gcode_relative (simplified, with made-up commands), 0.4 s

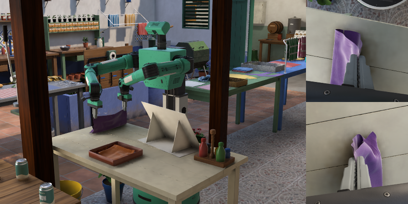R 666 -111 131, 0 -5 -100, -3 -100 5, 2. L 382 -99 130, 0 -5 -100, 4 100 -5, 2. Base. Camera 2434 1944 887, -74 -63 -24, -65 76 -1

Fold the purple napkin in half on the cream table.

T1 G91 G1 X0.2 Y15.2 Z-10.8 A-1.0 B0.3 C-0.1 S5.6
T2 G91 G1 X0.0 Y14.9 Z-10.8 A-0.9 B0.1 C0.0 S0.0
